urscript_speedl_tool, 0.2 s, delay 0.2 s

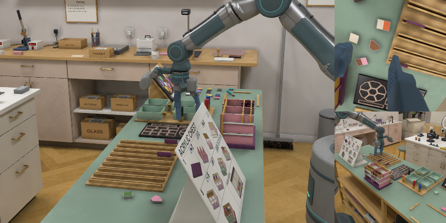R 48 512 1560, 1 100 0, -98 1 20, 63. Base. Camera 1522, 0 30 95, 100 1 0

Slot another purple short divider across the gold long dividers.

speedl(in_tool([0.141, 0.127, 0.114, 0.00, 0.00, 0.00]), a=5)
rq_move(77)
set_base([0.000, 0.000, 0.00])
